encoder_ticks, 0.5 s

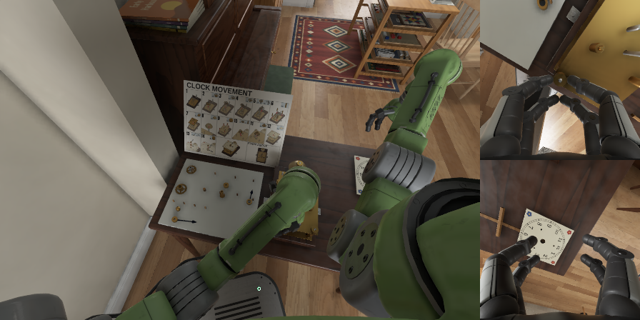R joints 46 28 61 21 56 -142 9, 461 -594 204, 0 0 -100, 100 0 0, 69, tips 18 -43 146, 18 43 147, -18 43 147, -18 -43 147. L joints -64 -9 59 66 71 -160 -128, 267 -178 115, 0 0 -100, 14 -99 0, 20, tips 19 18 145, 18 -18 145, -18 -8 146, -18 7 146. Torso joints 697. Base. Camera 103 -19 753, 55 -12 -82, -21 -98 0
2572,2368,2738,2290,2680,433,2155,69,18,-43,146,18,43,147,-18,43,147,-18,-43,147,1325,1951,2725,2803,2852,227,594,20,19,18,145,18,-18,145,-18,-8,146,-18,7,146,697,0,0,2048

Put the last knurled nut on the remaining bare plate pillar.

2572,2368,2738,2290,2680,432,2155,69,18,-43,146,18,43,147,-18,43,147,-18,-44,147,1324,1930,2816,2742,2890,187,631,30,19,23,147,18,-24,146,-18,-23,146,-18,22,147,697,0,0,2048
